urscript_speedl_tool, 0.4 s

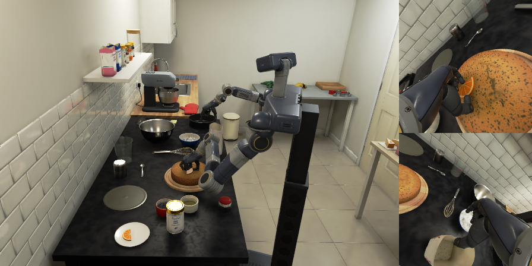R 78 696 1827, 0 100 -1, -100 0 6, 50, tips 15 2 124, 15 91 125, 6 44 74, -10 40 66, -22 39 59. L -28 875 1470, 0 100 0, 100 0 3, 19, tips 16 -23 106, 17 -70 108, 6 -45 62, -10 -43 56, -22 -42 51. Base. Camera 948, 1 40 92, 100 -3 0

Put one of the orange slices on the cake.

speedl(in_tool([0.000, 0.000, 0.000, 0.00, 0.00, 0.00]), a=5) # right
rq_move(121) # right
set_thumb([0.000, 0.000, 0.000]) # right
set_index([0.000, 0.000, 0.000]) # right
set_middle([0.000, 0.000, 0.000]) # right
set_ring([0.000, 0.000, 0.000]) # right
set_little([0.000, 0.000, 0.000]) # right
speedl(in_tool([0.001, -0.001, 0.000, 0.00, 0.00, 0.00]), a=5) # left
rq_move(187) # left
set_thumb([-0.002, 0.018, 0.004]) # left
set_index([-0.002, -0.019, 0.002]) # left
set_middle([0.000, 0.000, 0.000]) # left
set_ring([0.000, 0.000, 0.000]) # left
set_little([0.000, 0.000, 0.000]) # left
set_base([0.000, 0.000, 0.000])
